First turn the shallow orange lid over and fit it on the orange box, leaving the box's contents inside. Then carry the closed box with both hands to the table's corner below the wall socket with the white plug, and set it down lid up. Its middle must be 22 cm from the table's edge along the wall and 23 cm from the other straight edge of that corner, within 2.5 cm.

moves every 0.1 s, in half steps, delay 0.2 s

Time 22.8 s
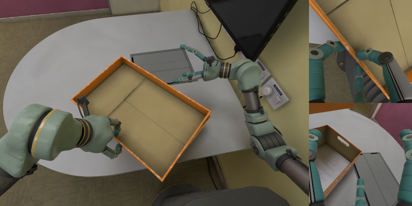C559 R531618365409524533536509593142t500418647i571541647m429541647e605639288 L473613291526592530560460570034t500499639i530478646m470478646e411578226

hold
L503496499503500499500
hold
hold
R499480479
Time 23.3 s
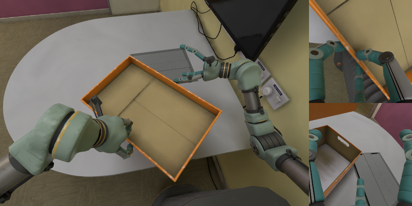C559 R531618365409524533536509593142t500418647i571541647m429541647e605639288 L480613291526592530559460570034t500499639i530478646m470478646e412578231

R493456453
R486452440
R481470447
R479490464
R482498476
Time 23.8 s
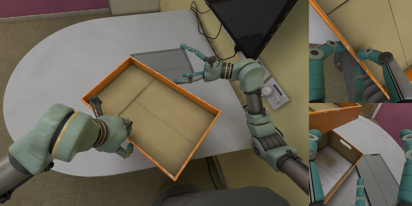C559 R529612358409524533536509593142t500418647i571541647m429541647e607640287 L480613291526591531559459569034t500499639i530478646m470478646e412579230

R487498485t500495498 L504494502496500494500
R492496489t500491497 L503490504492500485500
R493488492t500488496e486496502 L502482505479500475500
R494480495t500486495e485490508 L498472508470500466500t500493494i500510500
R493470497t500484495 L497458512461502460500
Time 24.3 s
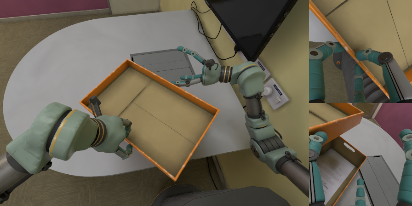C559 R527612355409524533536509593142t500427649i571541647m429541647e606641286 L479612291529592528558460571036t500497638i530475646m470477646e412579230

R495464497t500483494 L496448514459504456500t500492494
R495456496t500482493 L496440514457506456500
R497452492t500482492 L496436514457506456500
R498450490t500482492 L495440515457506456500
R496450489t500482492 L495444515459504455500
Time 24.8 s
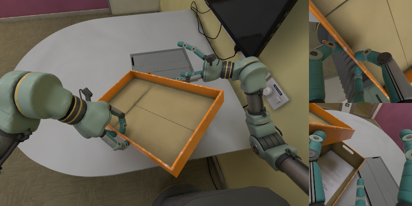C559 R526607355409525533536509593142t500424649i571541647m429541647e605638289 L478604292554584501549468581039t500496638i530474646m470476646e414579234

R495454491t500482492 L496454514460502453500
R493458492t500481491 L497464512461502451500
R493468492e486482511 L498480510461500451500
R490478493t500481491 L498492510461500451500
Rt500481491 L498502508461498451500
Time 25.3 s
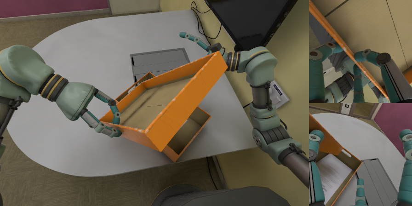C559 R527597355409525533536509593142t500421648i571541647m429541647e606632293 L476593293577558474543481588040t500495637i530473646m470474646e417580242

R490492493 L501508507461498451500
R490494493t500482491 L504510506461498451500
Rt500483491 L504512506461498451500
R488494492 L504512506461498451500
R488494492 L505512504461498451500
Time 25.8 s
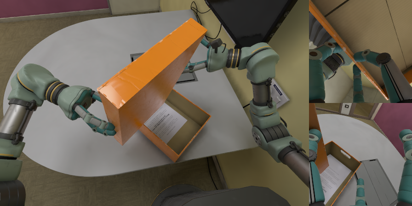C559 R526595356409525533536509593142t500418647i571541647m429541647e605631294 L475593294591513462539496592042t500494637i530473646m470473646e421593246

R488494492 L507512503461498451500
R488496492 L508514502461498451500
L508514502460498453500
R490498493 L509514500458498452500e509554485
R490498493 L511512501458498452500
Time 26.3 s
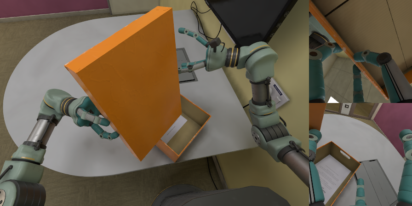C559 R525595357409525533536509593142t500418646i571541647m429541647e604630295 L475594295589473463540507591042t500494637i530472646m470473646e423604246

R490500493 L512514499458498452500
R490500493 L512516497458498452500
R491504491 L514518498458498454500
R491506491 L515518496458498454500
R491508491 L515518496458498454500
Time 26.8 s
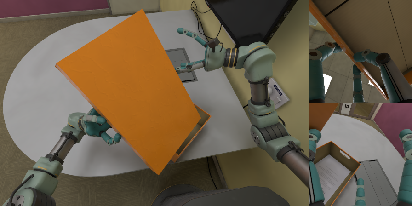C559 R525596357409525533536509593142t500417646i571541647m429541647e604630295 L475596295571434477546519587042t500494636i530473646m470473646e424615240

R491508491t500484492 L516516494458498454500
R491508491 L518516495458500454500
R491506491 L518512495459500456500
L518510495463500461500e506522483
R492500489 L515506496469498468500e505514489
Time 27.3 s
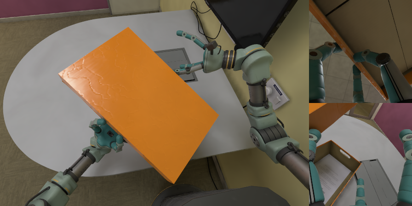C559 R524598358409525533536509593142t500417646i571541647m429541647e603632294 L476599294543410502554527580042t500493636i530473646m470473646e425623233

Rt500484493 L512504497476500476500
R493498490 L512502499484500486500
hold
Rt500484491
hold
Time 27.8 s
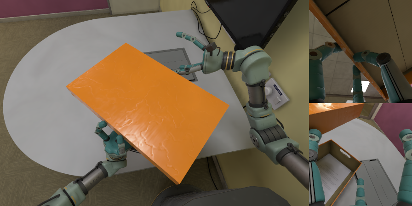C559 R524599358409525533536509593142t500418648i571541647m429541647e603632293 L476601293520404521561529573043t500493636i530473646m470472646e426627230

R492496489t500485491
Lt500499499
Lt500513507
Lt500509503
Lt500509503
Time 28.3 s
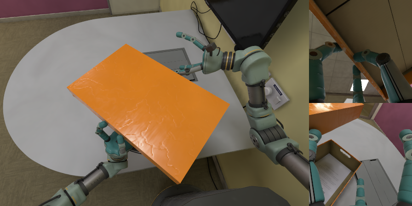C559 R524600358409525533536509593142t500418646i571541647m429541647e603632293 L477601293520404522561529573042t500494636i530473646m470472646e426627230

Rt500483492 L507498503497500501500t500509502
Lt500509502
Lt500509501
Rt500482492 Lt500516505
Lt500518506
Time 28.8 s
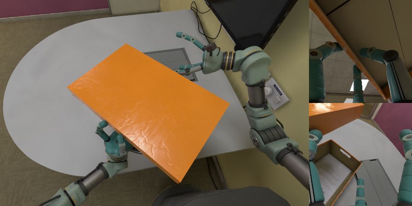C559 R524600358409525533536509593142t500419647i571541647m429541647e603632293 L476601293519404522562529573042t500508642i530474647m470473646e426627230

Rt500482491
Rt500481491
Rt500481490
hold
Rt500481490
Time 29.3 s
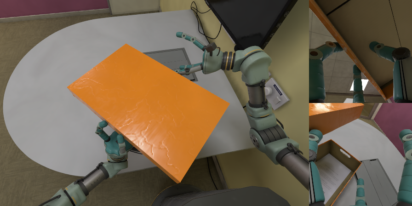C559 R524600358409525533536509593142t500419647i571541647m429541647e603632293 L476601293519404522562529573056t500528648i530474647m470473646e426627230

Rt500481490 Lt500520500
R493496490500500500500 L507496503494500504500
R497496492498502499500 L509494504489500508500
R503498495499504497500 L510494507480502515500
R505502498499506497500 L510496511472502522500
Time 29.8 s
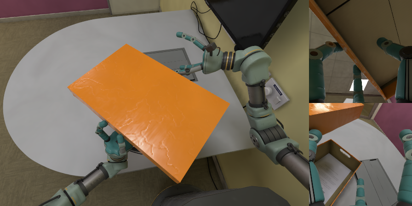C559 R524600358409525533536509593142t500419646i571541647m429541647e603632293 L476601293520405523561531573067t500545648i530474647m470473646e426627230

R509508504499506497500t500481491 L510504516465502528500
R509516509499506497500 L511510518461502531500
R512524512497504496500 L514520522461502531500
R513532515497504496500 L517526525461502531500
R516538518497504496500e495512491 L520532529461502531500
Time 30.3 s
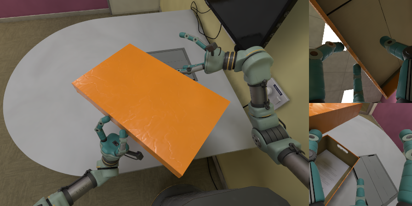C559 R528602361412528538541508591142t500419647i571541647m429541647e605632293 L477602296535416541555554563069t500548648i530474647m470473646e419618225

R517544521499506497500t500480489 L521536532461504532500
R516548523499506497500t500479489 L520540533461504532500
R516552523499504497500 L521544536461504532500
R517556525499504497500 L523546537461502531500
R517556525498504499500t500477488 L523548537461502532500
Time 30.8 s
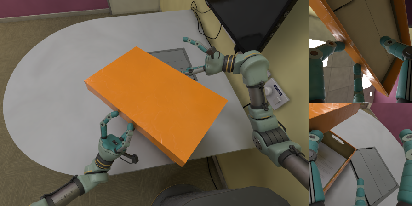C559 R534614368415532541546508588142t500420648i571541647m429541647e607635291 L480612303554442561540581542067t500548648i530477646m471475646e413607220

R516558523498504499500 L523548537461504532500
R514558522496504498500t500476487 L523546537461504532500
R513558519497504496500 L523544535461504531500
R513554519499504497500t500475487 L523542535461504531500e497466521
R510552516499504497500 L521538532461504531500
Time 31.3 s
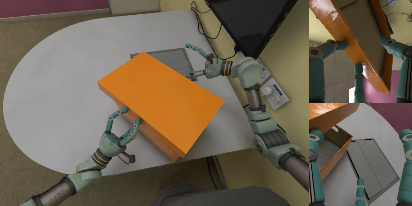C559 R539626375417535544549508587142t500421648i571541647m429541647e608637289 L483623309564470571522595520065t500548648i530481646m470479646e412602219

R509548513499504497500t500475486 L519534531462504533500
R505544509497504496500 L519528526462504533500
R503540504496506498500t500475485 L518522524463506531500
R500532500 L516514518465506528500
R498522495498504499500 L515508516468504527500
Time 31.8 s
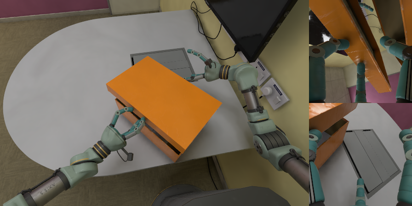C559 R544639380421538548554507584142t500418646i571541647m429541647e609639288 L485633315568508573498600491061t500548648i530486645m470485645e410593221

R495512491498504499500e485510493 L515504511475504521500
R492506488498504499500 L514500509481504518500
Rt500477488 L510498507487502509500
L512496508493502506500
R487496490
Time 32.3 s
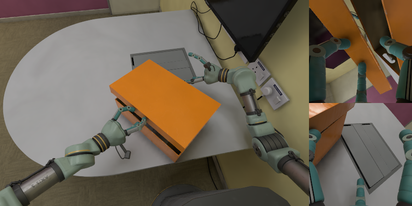C559 R546643381424540550557506582142t500417646i571541647m429541647e608641287 L485635316567529568484595475059t500548648i530488645m470487644e410586224

R487496490499498502500t500478487
hold
hold
R487496490497498501500 L514500504498500499500
R486498491498498499500 L511506505499500497500
R486508491 L511518505
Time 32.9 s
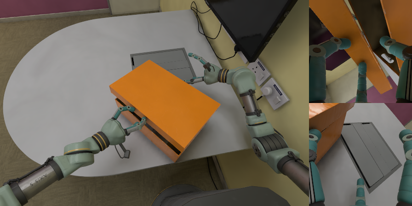C559 R546643381424541551558506582142t500418647i571541647m429541647e608641286 L485635316567531568483595473059t500548648i530489645m470488644e410584225

R486522491 L511530505499502497500
R487530485497496501500 L513532500
R489526477 L515526492
R488516473t500479488 L515516487
R489508471 L515510487
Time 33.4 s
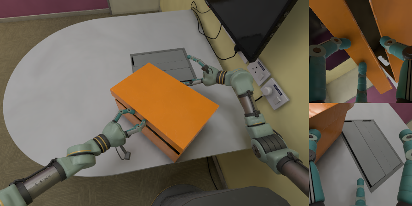C559 R545647381425543550557505582142t500417646i571541647m429541647e608642286 L484640316567530567485595473059t500548648i530489645m470488644e411587225

R489508475503500504500 L513518491503500499500
R489512482505500503500 L512530497507500499500
R486516487510498502500 L511544501510502498500
R487520490511498501500 L512550503512502499500e512538526
R486522491511498501500t500479489 L513550506512502499500
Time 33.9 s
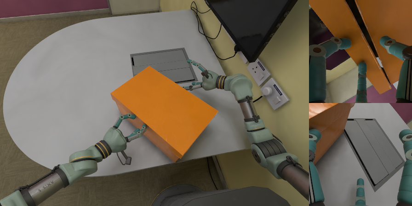C559 R546651378425541551558503582142t500418646i571541647m429541647e608646282 L485646313567529569485596475059t500548648i530490645m470488644e410591223

R489522490509498500500 L513546506509500500500
R489518490 L513530506
L513514506503502499500
hold
hold
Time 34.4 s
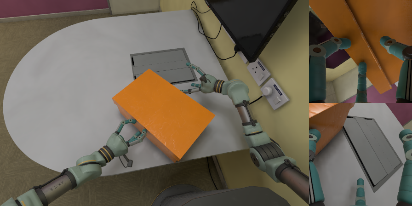C559 R545656378425539554557497582142t500417646i571541647m429541647e608648279 L484656313567524570486597481059t500548648i530490645m470488644e412599225

Rt500481490
Rt500487493i499499500m501499500 Lt500499499i500493502m500495502
R487502490t500507500i492495500m509495500 L515500507t500490498
R487508490t500512500i490494500m510494500 L515506507t500488499m500495502
R491512491t500510500i490495500m509495500 L513510506t500491499i499496501
R495512496t500506499i491495499m509495499 L510510502t500492498i488505497m512504498
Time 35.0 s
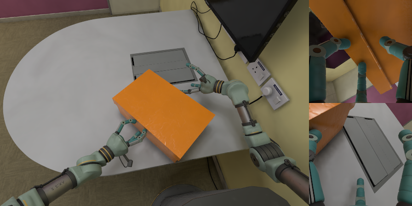C559 R545656377425539554557497582142t500421647i568539647m432539647e607648279 L484656313568523570486597482058t500546647i530487645m470487645e413599226

R497512496t500503499i491495499m509495499 L510508502t500483494i476512490m524511491
Rt500502499i491494499m510495499 L509506500499500502500t500481493i474514487m527513488
R505506503t500504500i490494500m510494500 L498504490498500504500t500503502i510494503m490493503
R513504510t500507500i489493500m511493500 L486502478497502505500m481489508
R517504515t500509500i489494500m511493500 L480502471494504513500t500512505
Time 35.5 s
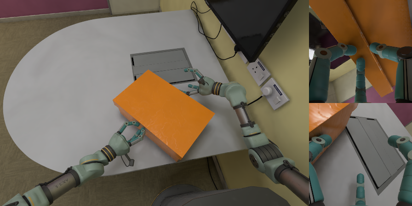C559 R544659377424538553556497583108t500436647i553531646m447531646e606649278 L486659314568523570486597482016t500524642i511494639m489494639e414601227

R515504511t500509500i489494500m511494500 L485502475491508524500
R511506510499502502500t500508500i495498500m505498500 L490502480488510534500
R508508506t500508500i496498500m504498500 L492504483486512540500m499499500
R506510505t500508500i497498500m503498500 L494506484486512540500
R504512502498502499500t500501500i498499500m502499500 L497506488488514541500
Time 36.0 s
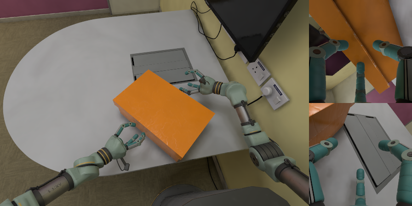C559 R546661379424538553557498582078t500448647i538522646m462522646e607648280 L482661309566537565470593477052t500534647i530483646m470483647e411594225

R503514499498504499500t500510499i485491497m515491497 L499510488490514541500
R499516497497504501500t500505500i499499500m501500500 L501512487493512543500
R497520496497504501500 L502516486496510542500
R495522496497504501500t500501500 L506518487500510542500
R493524492497504501500 L510522489505506542500
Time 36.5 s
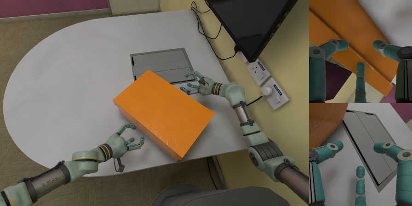C559 R546664380425539554558499581057t500458646i529517645m471517645e606648280 L480663306558560556444579475053t500534647i530483646m470483647e412585229

R490528489497504501500 L513526491512502541500
R488528488497504501500 L516528494519494535500
R487528485496504500500 L517526497526486530500
R487524485 L519522502531480523500
R489520486497504501500 L520518505534476518500
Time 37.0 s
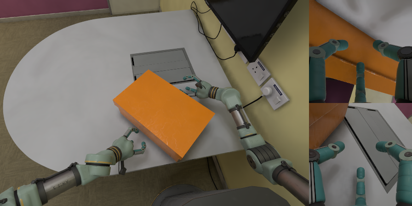C559 R544670379427539555561501579066t500459646i535520646m465521646e604650277 L482670304539572557421559480053t500534647i530483646m470483647e413592230

R489514486497504501500 L523512508532474513500
R489510486 L525508512531472510500
R489506486 L524504515523478506500
R491502487 L520500514
R489498486 L514498513
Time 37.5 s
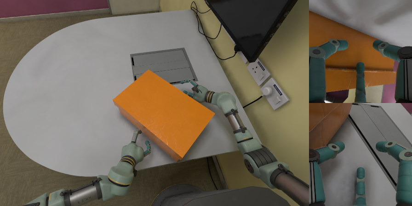C559 R541675376428541557563503578066t500459646i535520646m465521646e602652275 L485674306519560578418552479053t500534647i530483646m470483647e417611230

R490496484 L512498512
R488498483 L513498510
R487496485 L514496509
R488492488t500497500 L512492508m500496500
R490486489 L510486507i501496501m500495501
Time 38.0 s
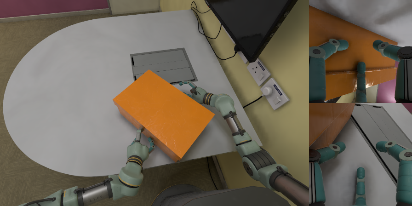C559 R539675374428541557563503578064t500461646i535520646m465521646e601654273 L488674309513556582418553477051t500534647i530484646m470486646e421617232

R491476491t500495500 L511476505m499494501
R491468491t500494500 L509466504i502493502m500489502
R493466492t500493500 L509464504m499487502e499480517
R493472492 L509470504i502492502m499486502
R492482494t500493500 L511480505i502491502m499485502
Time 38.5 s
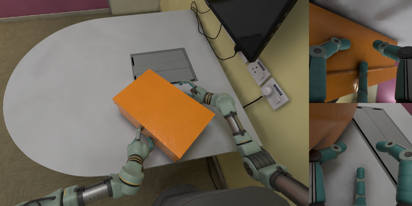C559 R539673373428541556562503578063t500462646i535520646m465521646e601654273 L488671310513556582418553477049t500534647i529488646m470491645e421616233

R490490493t500493500 Li502490502m497487502
Rt500493500 L511490505i502489502m497486502
Rt500493500 Li502489501m497485501
R491496491t500493500 Li503488501m497484501
Lm497484501
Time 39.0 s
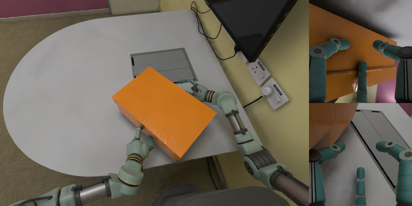C559 R539669373427540555562503579065t500460647i535520646m465521646e602654273 L488668310513556582418553477050t500534647i529486646m470489646e420614234

Li504488502m498483501
Rt500493499 Lm499483501
Li505488502
Lm499484501
L515494507i505489502
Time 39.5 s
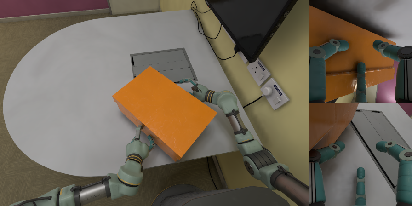C559 R539669373427540555562503579066t500459647i535520646m465521646e602653273 L488668310513556582418553477052t500534647i529483646m470484646e420614233

R501496487500508500500e485510484 L519492511499506502500
R523492484500516500500 L526488519499512502500
R552490478500524500500 L538486533500522500500i505490502m498485501
R579488473500534500500 L550484545502532501500i506490502
R597488466500540500500 L559482554502538501500
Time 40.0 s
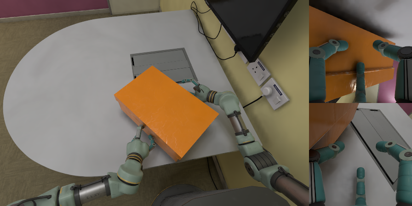C559 R543669373429540558564504577066t500459647i535520646m465521646e603654272 L489668311515556581417552479052t500534647i529482646m470483646e420613234

R605490463500542500500 L566482557502540501500
R606492461500544500500 L570486559500542500500
R605492459500544500500 L573488561500542500500m498485501
R604494456500546500500 L578490565500544500500i506490502
R603494455501546498500e469530424 L582490567500544500500i507490502
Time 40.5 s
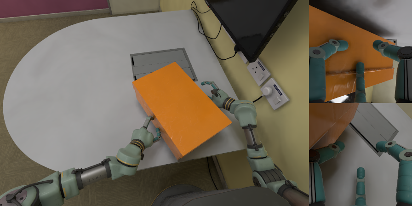C559 R567667367446541574581504558066t500459647i535520646m465521646e611662259 L499666321535556575415553501052t500534647i529482646m470483647e422608242

R602496452501548498500e459528428 L588492567500546500500
R600498452500548500500 L592494567500546500500
R596500450500550500500 L598494570502548501500m497485501
R594502449500550500500e462516438 L601494571501548503500
R590504449500550500500e472512441 L604498570501548503500i507491502
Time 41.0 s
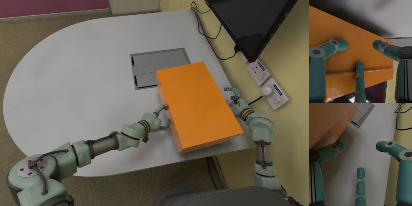C559 R595667357474541587596504527066t500459647i535520646m465521646e610669241 L516666337559556559420553529053t500534647i530482647m471482647e434598263

R585506449502550501500e483510446 L609502569500546500500m496486501
R577508454502548501500e471508453 L607506563500544500500
R565512460503544499500e472508461 L602510556500540500500
R546516468501534498500e469504472 L584512541502532501500
R528518478500526500500t500495499e466504482 L568516525500524500500
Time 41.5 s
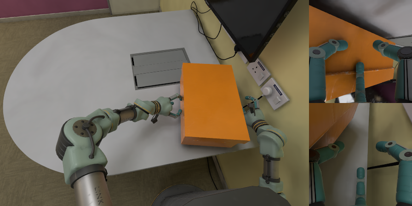C559 R615669348500541591600504498066t500458647i535520646m465521646e611671230 L533668351573556539432553551053t500534647i530482647m471482647e455592279

R508518488e464502492 L547518509
R495516496502512501500e465502499 L531516499500508500500i507492502m495487501
R489514499t500494500 L523514493
R486510502 L519510491
R486504502 L520506490
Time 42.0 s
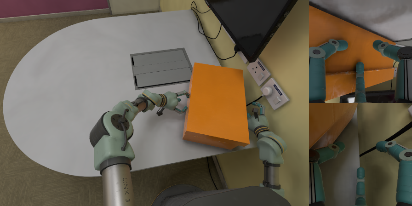C559 R623675344512541591599503486066t500459646i535520646m465521646e610672223 L541673356577556530439552559053t500534647i530482647m471482647e473598286

Li508492502
Lm495487501
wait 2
R493496501t500495500 L508498493m495488501
R500496500 L498496495i509493502
R510494498 L490496498
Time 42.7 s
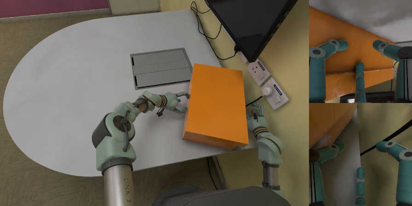C559 R623676344512540591599504486066t500458647i535520646m465521646e610672223 L541674356577556530438552559053t500534647i529482647m470482647e474599286

R516494490 L479492501m495490501e494512495
R515486463t500498500 L454488505i503497500e480512491
R511480430t500502500 L429482506i496504499m497498500
R506462412505502498500t500504500 L420474502i493506498m502507499
R502444410513500495500t500504500 L428466498i493506499m504511499
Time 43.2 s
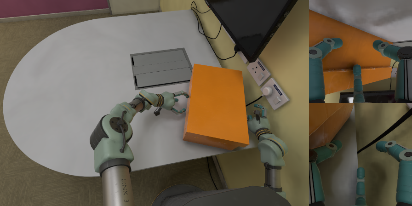C559 R625675340513540591599504484069t500454647i535520646m465521646e611672221 L536674357577556529439553560066t500534647i537476648m466471648e472600285

R500426434525500494500t500503500 L446466493i496504499e463486489
R499414460535500492500 L460470490m503506499e467488489
R499408484540498490500 L469470490
R493406497542496491500 L474470490
R488406501542494491500 L476470489
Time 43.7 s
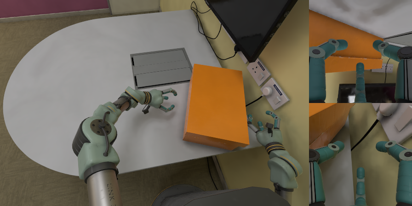C559 R625661326515526596599502484066t500458647i535520646m465521646e610671205 L523668357577556529439552560054t500534647i531482647m470482647e462597282

R483408503539492492500e519498502 L475470486
R480416500536490493500e527498504 L476466485
R479428497532488493500e526498506 L476464485
R484448497524490496500e518500504 L481462484
R488464497517494497500 L483466483
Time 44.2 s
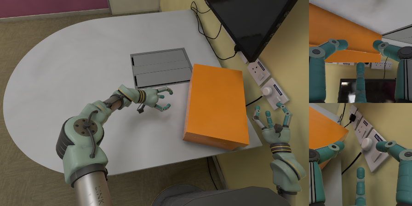C559 R622640327510496599599499490066t500458647i535520646m465521646e613671203 L517661355577556530439552560053t500534647i531483647m470483646e456591280

L488476488
L493488492
hold
R501498498
hold
